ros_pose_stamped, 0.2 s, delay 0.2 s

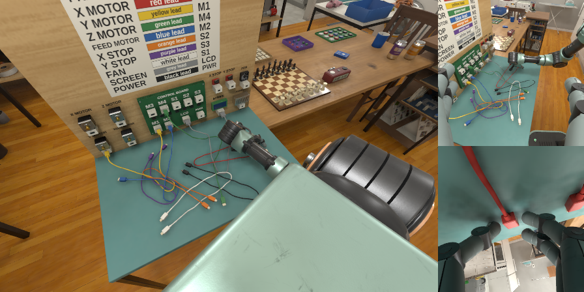R 347 -537 20, -27 -63 -73, 81 -56 18, 24, tips 0 -21 145, 12 21 146, -12 20 146. L 430 129 495, 0 -96 -29, -100 0 0, 126, tips 0 75 145, 12 -74 147, -12 -74 147. Base. Camera 107 -51 687, 45 -43 -78, -68 -73 0
right_pose: {position: {x: 0.3466, y: -0.5370, z: 0.0198}, orientation: {x: 0.838, y: 0.403, z: -0.276, w: 0.243}}
right_gripper: {position: 0.0243}
right_thumb: {thumb_x: 0.0000, thumb_y: -0.0209, thumb_z: 0.1452}
right_index: {index_x: 0.0115, index_y: 0.0208, index_z: 0.1464}
right_middle: {middle_x: -0.0115, middle_y: 0.0201, middle_z: 0.1465}
left_pose: {position: {x: 0.4304, y: 0.1289, z: 0.4948}, orientation: {x: 0.568, y: -0.567, z: 0.421, w: 0.422}}
left_gripper: {position: 0.1261}
left_thumb: {thumb_x: 0.0000, thumb_y: 0.0751, thumb_z: 0.1455}
left_index: {index_x: 0.0115, index_y: -0.0741, index_z: 0.1465}
left_middle: {middle_x: -0.0115, middle_y: -0.0741, middle_z: 0.1465}
base: {forward: 0.0000, left: 0.0000, turn_left: 0.000}

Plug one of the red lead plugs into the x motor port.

right_pose: {position: {x: 0.3462, y: -0.5369, z: 0.0182}, orientation: {x: 0.838, y: 0.404, z: -0.275, w: 0.243}}
right_gripper: {position: 0.0175}
right_thumb: {thumb_x: 0.0000, thumb_y: -0.0171, thumb_z: 0.1450}
right_index: {index_x: 0.0115, index_y: 0.0168, index_z: 0.1464}
right_middle: {middle_x: -0.0115, middle_y: 0.0157, middle_z: 0.1464}
left_pose: {position: {x: 0.4310, y: 0.1284, z: 0.4946}, orientation: {x: 0.568, y: -0.567, z: 0.421, w: 0.422}}
base: {forward: 0.0000, left: -0.0001, turn_left: 0.000}
